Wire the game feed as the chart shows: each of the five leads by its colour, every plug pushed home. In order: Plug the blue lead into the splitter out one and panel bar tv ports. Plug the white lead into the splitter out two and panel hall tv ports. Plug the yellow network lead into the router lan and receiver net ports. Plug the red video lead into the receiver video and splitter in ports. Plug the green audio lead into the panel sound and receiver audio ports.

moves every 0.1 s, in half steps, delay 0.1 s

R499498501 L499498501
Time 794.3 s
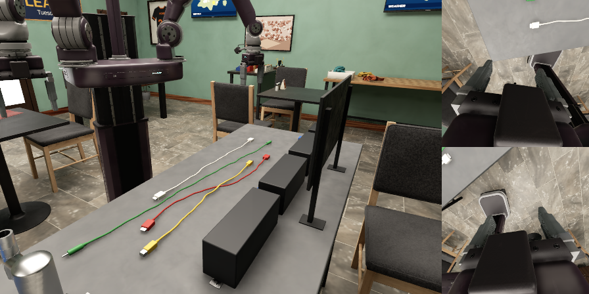C522 R382547408500600500422500438094e377437453 L536552559499600500421499438094e493439557

B504499504
B514498514
B526496528
B539494541
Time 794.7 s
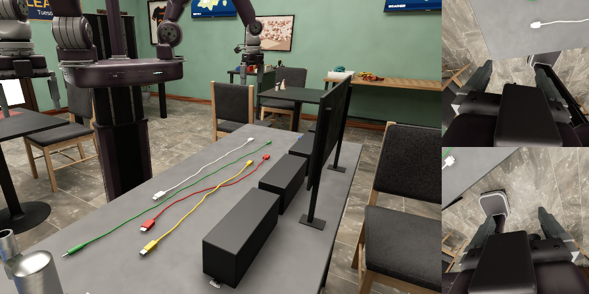C522 R389547404500600499424500435094e383437447 L536551561499600500424499435094e495439556

B549492551
B555492557
B557492560
B558492561
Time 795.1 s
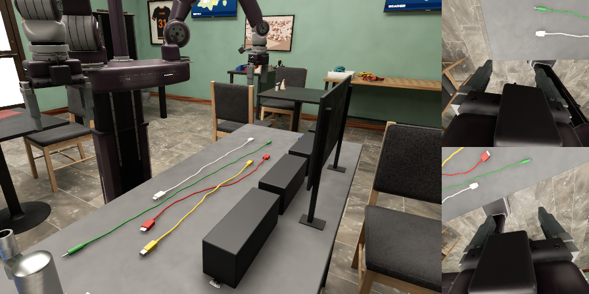C522 R419548385500600500434500425094e402437432 L543552561499600500434500425094e501439553

B553493556
B545494548
B535495537
B522496523
